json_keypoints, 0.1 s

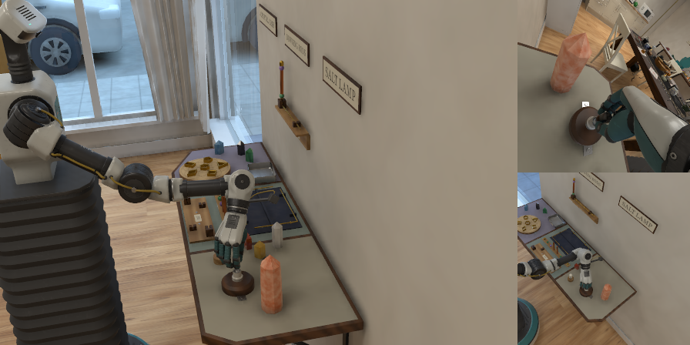R 535 -416 88, 0 0 -100, -51 -86 0, 13, tips 16 34 123, 21 62 125, 3 63 125, -12 58 122, -27 60 110. Base. Camera 347 -1784 1049, 17 88 -44, 98 -21 -4
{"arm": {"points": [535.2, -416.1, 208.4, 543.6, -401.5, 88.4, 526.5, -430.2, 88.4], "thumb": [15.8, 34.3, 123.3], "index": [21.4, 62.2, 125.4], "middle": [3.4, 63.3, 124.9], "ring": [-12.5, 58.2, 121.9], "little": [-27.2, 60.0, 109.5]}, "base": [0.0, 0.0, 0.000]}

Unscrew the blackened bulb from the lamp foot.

{"arm": {"points": [534.6, -415.3, 208.7, 536.4, -405.1, 88.8, 532.0, -424.7, 88.7], "thumb": [17.2, 49.1, 118.0], "index": [20.5, 51.2, 121.8], "middle": [3.9, 58.0, 123.0], "ring": [-12.5, 57.2, 121.9], "little": [-27.2, 59.1, 109.5]}, "base": [0.0, 0.1, 0.000]}
